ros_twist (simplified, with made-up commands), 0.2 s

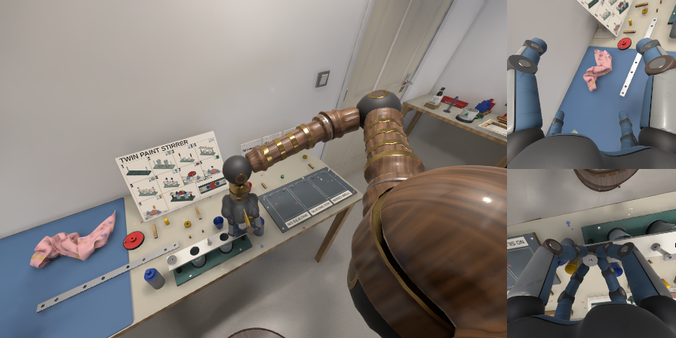R 469 -190 116, -3 0 -100, 82 57 -2, 22, tips 0 -23 175, 22 3 178, 9 19 179, -26 7 177. L 556 536 309, 66 -53 -54, -56 -82 12, 195, tips 0 110 179, 110 0 179, 0 -110 179, -110 0 179. Base. Camera 108 -39 771, 64 -35 -68, -48 -88 0

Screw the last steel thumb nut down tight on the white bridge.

right_twist: {linear: {x: 0.002, y: 0.002, z: -0.004}, angular: {x: 0.05, y: -0.02, z: 1.78}}
right_gripper: {position: 0.004}
right_thumb: {thumb_x: 0.000, thumb_y: 0.000, thumb_z: 0.000}
right_index: {index_x: 0.006, index_y: 0.002, index_z: 0.001}
right_middle: {middle_x: 0.000, middle_y: 0.000, middle_z: 0.000}
right_ring: {ring_x: 0.008, ring_y: -0.003, ring_z: -0.004}
left_twist: {linear: {x: 0.000, y: 0.000, z: 0.000}, angular: {x: 0.00, y: 0.00, z: 0.00}}
left_gripper: {position: 0.195}
left_thumb: {thumb_x: 0.000, thumb_y: 0.000, thumb_z: 0.000}
left_index: {index_x: 0.000, index_y: 0.000, index_z: 0.000}
left_middle: {middle_x: 0.000, middle_y: 0.000, middle_z: 0.000}
left_ring: {ring_x: 0.000, ring_y: 0.000, ring_z: 0.000}
cmd_vel: {linear: {x: 0.002, y: 0.000}, angular: {z: 0.00}}
